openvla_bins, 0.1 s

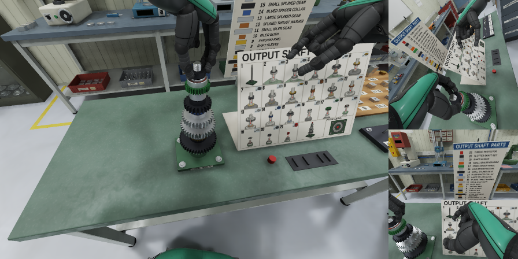R 203 -134 286, -59 48 65, 10 -75 65, 32, tips 16 15 125, 15 79 126, 6 44 74, -10 40 66, -21 39 60. L 6 -118 287, 2 67 74, -70 54 -46, 26, tips 17 -27 124, 24 -68 126, 6 -69 126, -10 -40 65, -21 -39 59. Base. Camera 431, -3 -66 -75

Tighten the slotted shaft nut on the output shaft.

128 128 128 128 128 128 84 128 128 128 128 128 128 128 128 128 128 128 128 128 128 128 128 127 128 130 157 161 26 128 128 128 129 129 127 128 128 128 128 128 128 128 128 128 128 128 128
